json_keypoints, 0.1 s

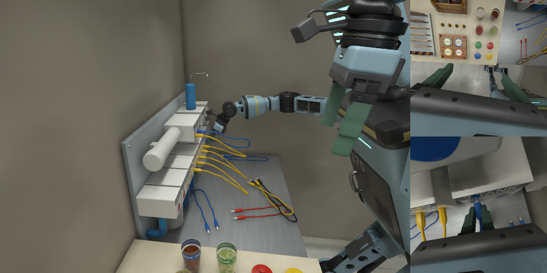R 665 -489 185, 52 0 -85, 0 -100 0, 13. L 352 332 562, 14 -2 -99, -17 -99 0, 110. Base. Camera 496 688 693, 15 -91 -38, -99 -15 -3
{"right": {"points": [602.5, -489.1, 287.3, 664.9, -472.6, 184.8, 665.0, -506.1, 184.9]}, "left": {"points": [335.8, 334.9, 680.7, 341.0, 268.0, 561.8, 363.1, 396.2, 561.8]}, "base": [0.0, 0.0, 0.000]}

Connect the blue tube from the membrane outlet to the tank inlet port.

{"right": {"points": [623.5, -489.8, 285.0, 687.8, -480.4, 183.6, 687.8, -500.8, 183.7]}, "left": {"points": [339.3, 334.0, 680.0, 344.2, 267.2, 561.1, 366.3, 395.3, 561.1]}, "base": [-0.3, 0.1, 0.000]}
